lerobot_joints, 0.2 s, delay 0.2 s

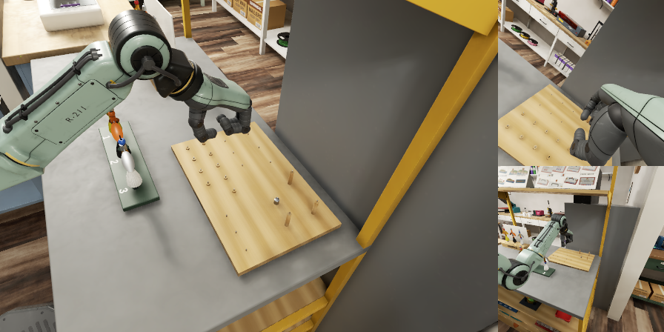R joints 18 24 99 6 -84 -8, 699 -154 152, 4 0 -100, 99 -14 4, 9, tips 22 36 129, 23 77 131, 8 53 89, -13 48 80. Torso joints 720. Base. Camera 408 -553 570, 48 51 -72, 77 -64 6
{"j1.pos": 17.8, "j2.pos": 24.4, "j3.pos": 99.0, "j4.pos": 6.4, "j5.pos": -84.3, "j6.pos": -7.8, "grip.pos": 8, "thumb_x.pos": 22.2, "thumb_y.pos": 36.2, "thumb_z.pos": 128.9, "index_x.pos": 23.4, "index_y.pos": 76.7, "index_z.pos": 130.7, "middle_x.pos": 8.1, "middle_y.pos": 52.8, "middle_z.pos": 89.3, "ring_x.pos": -13.3, "ring_y.pos": 48.4, "ring_z.pos": 79.7, "t1.pos": 720.2, "forward.pos": 0.0, "left.pos": 0.0, "turn_left.pos": 0.0}

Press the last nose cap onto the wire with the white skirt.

{"j1.pos": 23.1, "j2.pos": 29.9, "j3.pos": 82.7, "j4.pos": 5.8, "j5.pos": -73.2, "j6.pos": -8.7, "grip.pos": 8, "thumb_x.pos": 21.9, "thumb_y.pos": 35.4, "thumb_z.pos": 128.9, "index_x.pos": 23.4, "index_y.pos": 77.2, "index_z.pos": 130.3, "middle_x.pos": 8.1, "middle_y.pos": 52.5, "middle_z.pos": 89.0, "ring_x.pos": -13.3, "ring_y.pos": 48.6, "ring_z.pos": 79.0, "t1.pos": 720.1, "forward.pos": 0.1, "left.pos": 0.0, "turn_left.pos": 0.0}
